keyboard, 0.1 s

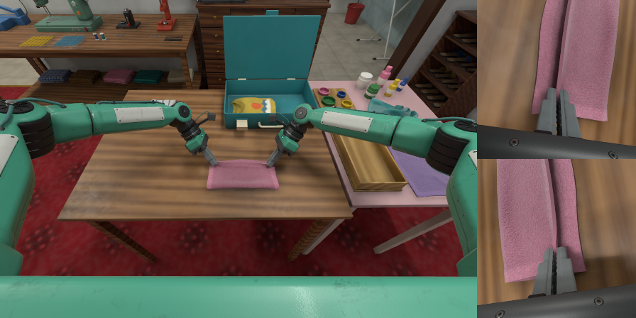R 119 609 460, -51 79 -34, -1 39 92, 3. L -93 607 464, 52 78 -34, 1 -40 -92, 3. Base. Head 0 52. Camera 634, 0 79 62, 100 0 0

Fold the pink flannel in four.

R> r1 w3 i1 j1 x1 L> r1 w1 i1 x2
